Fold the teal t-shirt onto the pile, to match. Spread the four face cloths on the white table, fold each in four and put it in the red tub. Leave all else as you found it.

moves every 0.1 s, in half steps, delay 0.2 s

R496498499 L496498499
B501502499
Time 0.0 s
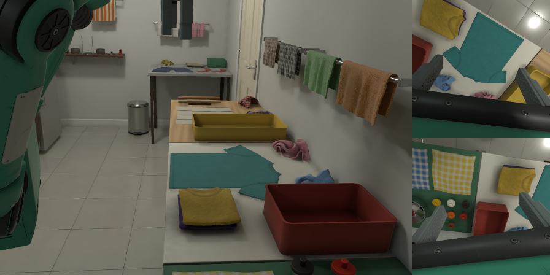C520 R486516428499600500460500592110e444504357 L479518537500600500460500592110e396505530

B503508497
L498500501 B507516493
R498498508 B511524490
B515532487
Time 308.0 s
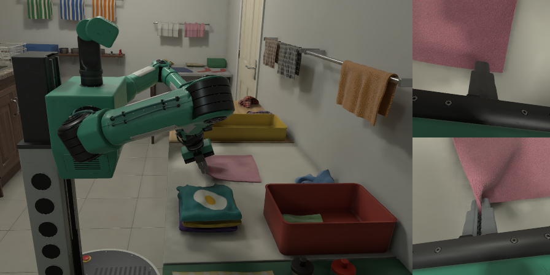C520 R504647545529591531594466510003e504552449 L501649600522594475403520490000e442577692

R491506494501500502500 L497496497499500506500
R485510492503498505500 L495492497498500510500
R484512490503498505500 L495490495497500512500
R484512490503498505500 L493492496497500512500
R485512492 L493492496499500512500
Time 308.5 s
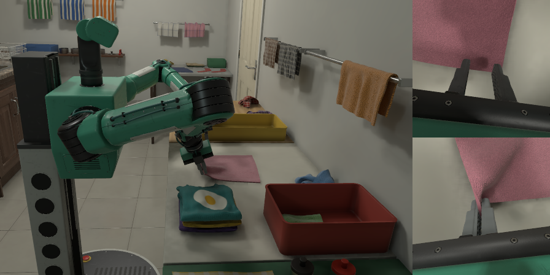C520 R502649544527591532594468510003e504554447 L501648600518595473402515489034e443576691

R485510492503500505500 L493492496499500510500
R491506494 L495494497499502506500
hold
L498498500500500500500
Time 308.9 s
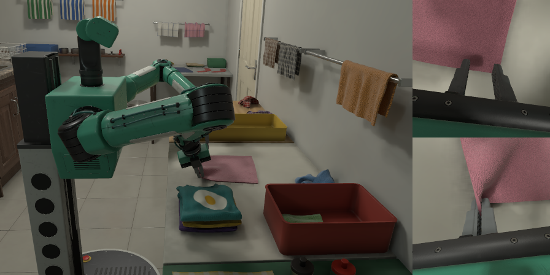C520 R500652543524591534595471510003e504557445 L499647599510595472401507489034e444576691

hold
R498498500500500498517
hold
hold
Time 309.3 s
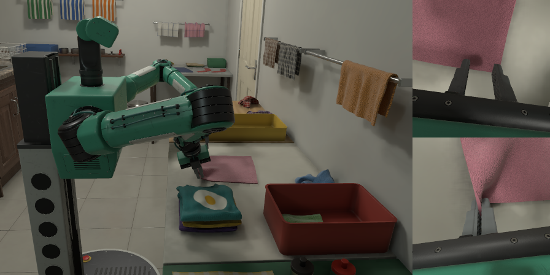C520 R500652543525591534595471510009e504557445 L499647599510595472401507490034e444576691

hold
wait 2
R486498490499500504512
R475498485498500510500
R473494485498498514500e490488489
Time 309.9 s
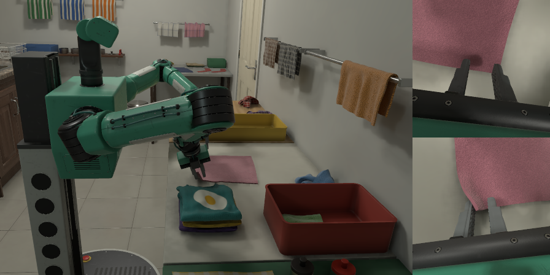C520 R499652542524591534595471510020e504557444 L499647599510595472401507490034e444576691

R479492486497500518500
R488484491497500520500
R499476498498500522500
R504474501499500520500
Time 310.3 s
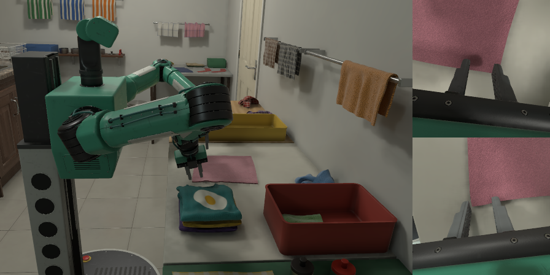C520 R494651540514594532598482511032e502554442 L499647599510595472401507490034e444576691

R506476501498500514500
R502484500500500508500e497494497
Re498496501
R498500500500500500500
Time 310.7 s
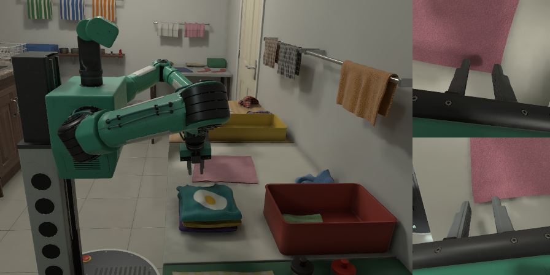C520 R496646540502595531599495511032e501553439 L499647599510595472401507490034e444576691

hold
L499498498
R501500504498502501500 L493502494501502502500
R505504512497506503500 L486504488501506504500
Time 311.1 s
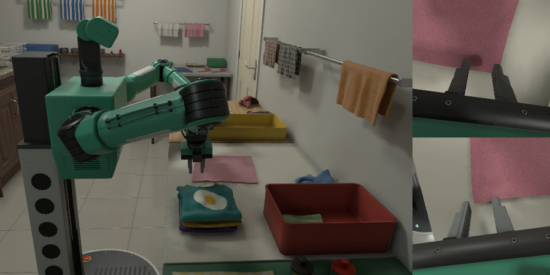C520 R496646540501595531599495511032e500552440 L499647599510595472401507490034e444576691

R508512517497510503500 L485510486502510509500
R508520517495512505500 L485514486501512511500
R506526510497510505500 L490520491
R501530502 L493526496501504502500
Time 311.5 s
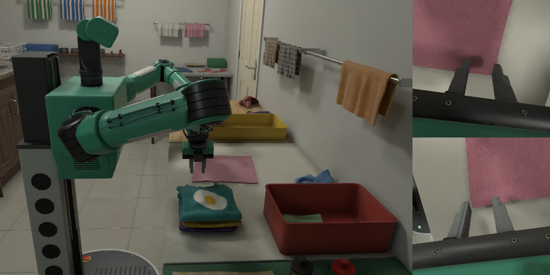C520 R497647543501596529600498506032e503553445 L497648597504596472400503495034e447576689

R498528500 L497524497
R498522500 L499518498
R499512498 L498510500e505498497
R499502498
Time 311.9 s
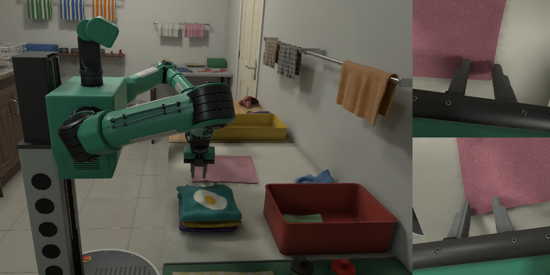C520 R498654544499596528600500502032e505557448 L496654596501596473400500498034e449578688

L499498498500500500500
hold
hold
R498502500 L498500500
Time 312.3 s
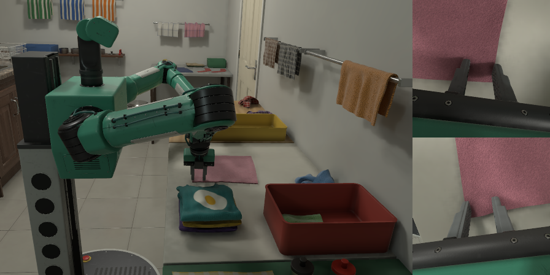C520 R498655544500596528600500502032e505557447 L496655596501596473400500498034e449577688

L499502498
R498504500 L499504498
R498504500 L499504498
L499504498
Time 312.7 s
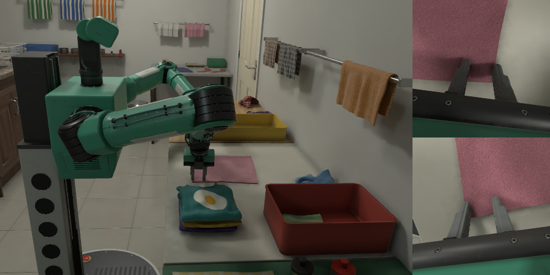C520 R498655544500596528600500502032e505557448 L496655596501596473400500498034e450577688

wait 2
R498504500500500500493 L499502498500500500493
hold
R498504500500500500493 L499504498500500500493
hold
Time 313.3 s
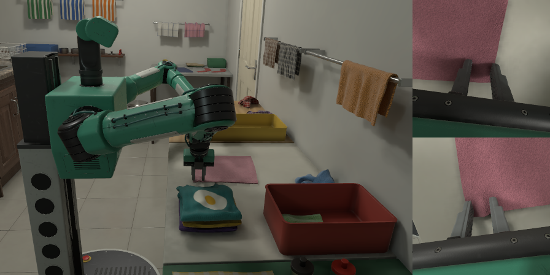C520 R498655544500596528600499502025e506557448 L496655596501596473400500498027e450577688

R498502500500500500493 L498502500500500500493
R498504500
R498504500500500500496 L498504500500500500494
hold
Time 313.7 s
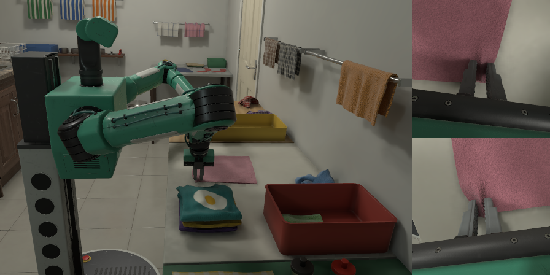C520 R498655544500596528600499502011e506557448 L496655596501596473400500498014e450578688

R498504500500500500497 L498502500500500500497
hold
L499504498500500502497
hold
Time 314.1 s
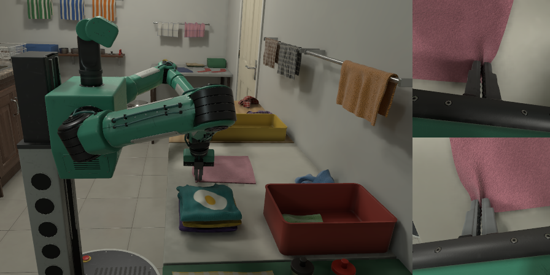C520 R498655544500596528600499502004e506557448 L496655596501596473400501498004e450578688

L498502500
R498504500500500500504 L498502500500500500504
hold
L498504500
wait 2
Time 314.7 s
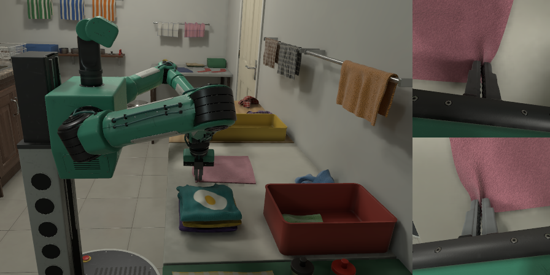C520 R498655544501596528600499502004e506557448 L496655596500596472400500498004e450578688

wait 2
R500490498501500504500 L500490498500500502500
R504478499502500509500 L504476499499500506500
R513462499501498511500 L511460499499500510500
R516452500503498513500 L515450500499500512500
R523450500504500516500 L523448500497500514500
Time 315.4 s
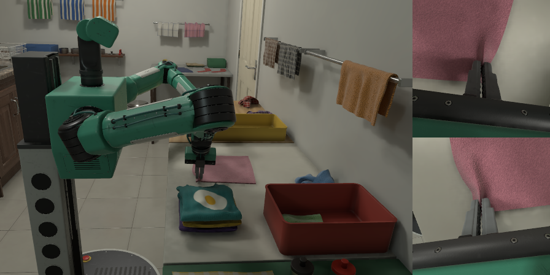C520 R499651544495596528600504502004e505557445 L498651596496596472400496498004e450576687

R529452501504500517500 L529450501496500516500
R537456501501500519500 L535456501497500518500
R543460501501500521500 L543460503499500520500e538482473
R551464501501500521500 L551464503499500520500
